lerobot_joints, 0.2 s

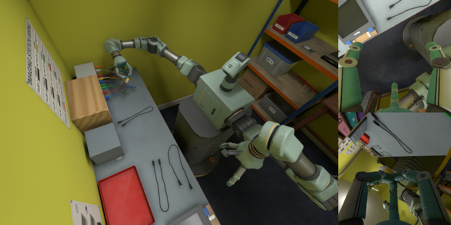R joints 112 70 -115 60 -73 134 -70, 430 -436 978, -9 86 -50, -97 -20 -16, 2, tips 0 -9 130, 8 1 134, -9 2 133. L joints 154 63 -103 114 -114 160 -101, 270 334 1126, 0 0 -100, 0 -100 0, 142, tips 0 82 147, 71 -41 147, -71 -41 147. Torso joints 222. Base. Camera 630 328 1714, -34 -45 -82, -86 49 9
{"right_j1.pos": 112.3, "right_j2.pos": 70.3, "right_j3.pos": -114.9, "right_j4.pos": 59.8, "right_j5.pos": -72.7, "right_j6.pos": 134.2, "right_j7.pos": -69.6, "right_grip.pos": 1, "right_thumb_x.pos": 0.0, "right_thumb_y.pos": -9.1, "right_thumb_z.pos": 129.8, "right_index_x.pos": 8.2, "right_index_y.pos": 1.4, "right_index_z.pos": 133.5, "right_middle_x.pos": -8.8, "right_middle_y.pos": 1.6, "right_middle_z.pos": 133.4, "left_j1.pos": 154.4, "left_j2.pos": 63.1, "left_j3.pos": -103.0, "left_j4.pos": 114.4, "left_j5.pos": -113.7, "left_j6.pos": 160.3, "left_j7.pos": -101.0, "left_grip.pos": 100, "left_thumb_x.pos": 0.0, "left_thumb_y.pos": 82.0, "left_thumb_z.pos": 146.6, "left_index_x.pos": 71.1, "left_index_y.pos": -41.1, "left_index_z.pos": 146.5, "left_middle_x.pos": -71.1, "left_middle_y.pos": -41.0, "left_middle_z.pos": 146.5, "t1.pos": 221.6, "forward.pos": 0.0, "left.pos": 0.0, "turn_left.pos": 0.0}

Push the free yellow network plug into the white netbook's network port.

{"right_j1.pos": 108.2, "right_j2.pos": 75.1, "right_j3.pos": -110.6, "right_j4.pos": 62.0, "right_j5.pos": -55.3, "right_j6.pos": 117.3, "right_j7.pos": -48.2, "right_grip.pos": 0, "right_thumb_x.pos": 0.0, "right_thumb_y.pos": -6.4, "right_thumb_z.pos": 128.5, "right_index_x.pos": -4.2, "right_index_y.pos": -2.4, "right_index_z.pos": 124.8, "right_middle_x.pos": 3.2, "right_middle_y.pos": -2.1, "right_middle_z.pos": 124.9, "left_j1.pos": 154.4, "left_j2.pos": 63.1, "left_j3.pos": -103.0, "left_j4.pos": 114.4, "left_j5.pos": -113.8, "left_j6.pos": 160.3, "left_j7.pos": -101.1, "left_grip.pos": 100, "left_thumb_x.pos": 0.0, "left_thumb_y.pos": 82.0, "left_thumb_z.pos": 146.6, "left_index_x.pos": 71.1, "left_index_y.pos": -41.1, "left_index_z.pos": 146.5, "left_middle_x.pos": -71.1, "left_middle_y.pos": -41.1, "left_middle_z.pos": 146.5, "t1.pos": 221.6, "forward.pos": 0.1, "left.pos": 0.0, "turn_left.pos": 0.0}
